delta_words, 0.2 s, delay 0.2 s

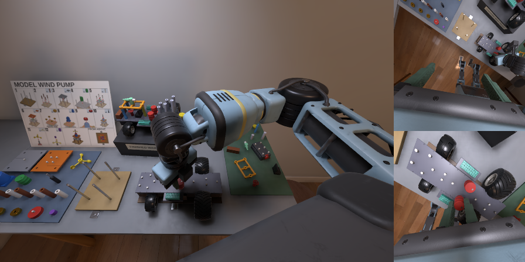R -53 412 194, 0 100 0, 67 0 75, 22. L -298 70 80, 0 100 0, 94 0 34, 110. Base. Head -20 45. Camera 534, 0 71 71, 100 0 0

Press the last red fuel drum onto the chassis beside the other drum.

R right 1 down 16 away 2 close 22 B500500500
